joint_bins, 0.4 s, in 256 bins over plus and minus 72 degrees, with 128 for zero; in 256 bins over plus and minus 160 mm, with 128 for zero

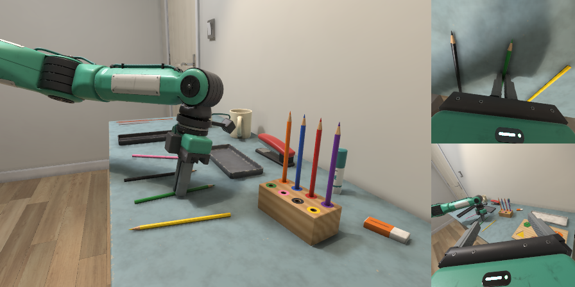R joints 17 37 42 114 -86 91 -25, 507 -474 1104, 73 65 -22, 65 -76 -7, 110. L joints 70 6 -73 57 76 -99 -127, 664 8 794, -24 -2 -97, 8 -100 0, 7. Torso joints 574. Camera 552 -484 1050, 34 89 -30, 93 -36 0

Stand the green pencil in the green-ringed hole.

128 128 128 128 128 128 128 255 131 129 128 131 131 127 129 1 128
